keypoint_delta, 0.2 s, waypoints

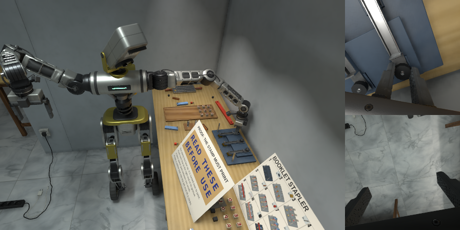R -564 588 702, 0 100 0, 99 0 15, 110. L 469 959 1041, 0 100 0, 47 0 89, 25. Base. Camera 1009, 2 63 78, 100 -4 0

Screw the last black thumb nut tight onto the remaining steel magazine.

R500500500 L500501500507500513493500487 B500500500
